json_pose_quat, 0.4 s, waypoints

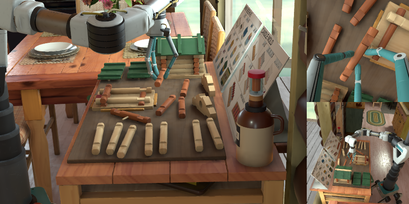R 547 -255 80, 1 0 -100, -85 53 -1, 31, tips 0 -16 201, 21 13 199, -21 13 199. Base. Camera -116 -1828 620, 35 87 -35, 92 -39 -4
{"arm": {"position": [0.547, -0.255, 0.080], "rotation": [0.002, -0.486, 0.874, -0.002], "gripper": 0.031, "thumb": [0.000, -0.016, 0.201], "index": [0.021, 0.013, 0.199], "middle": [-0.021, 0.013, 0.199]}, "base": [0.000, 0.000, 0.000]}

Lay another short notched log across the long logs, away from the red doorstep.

{"arm": {"position": [0.467, -0.291, 0.075], "rotation": [0.000, -0.536, 0.844, -0.001], "gripper": 0.016, "thumb": [0.000, -0.006, 0.198], "index": [0.020, 0.006, 0.198], "middle": [-0.019, 0.005, 0.198]}}
